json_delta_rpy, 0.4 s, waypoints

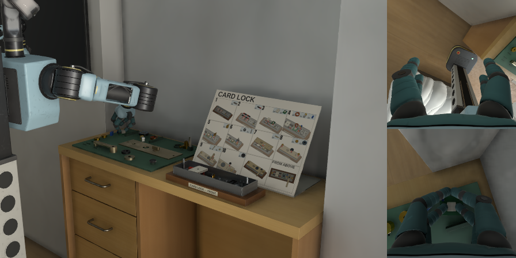R 560 -14 35, 21 46 -86, 91 -41 0, 0, tips 19 -8 128, 19 6 128, -19 15 131, -19 -15 131. L 299 302 256, 0 0 -100, 39 -92 0, 112, tips 19 66 131, 19 -66 131, -19 -66 131, -19 66 131. Base. Camera -998 -1408 613, 81 52 -27, 54 -84 0

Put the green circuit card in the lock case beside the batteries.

{"right": {"position": {"x": 0.1, "y": 0.1, "z": 4.0}, "rotation": {"roll": 0.0, "pitch": -0.1, "yaw": 0.1}, "thumb": {"thumb_x": 0.0, "thumb_y": 0.2, "thumb_z": -0.2}, "index": {"index_x": 0.0, "index_y": -1.4, "index_z": -0.7}, "middle": {"middle_x": 0.0, "middle_y": -10.5, "middle_z": -3.7}, "ring": {"ring_x": 0.0, "ring_y": 9.3, "ring_z": -3.9}}, "left": {"position": {"x": 0.2, "y": 0.1, "z": -0.1}, "rotation": {"roll": 0.1, "pitch": 0.0, "yaw": 0.0}}}
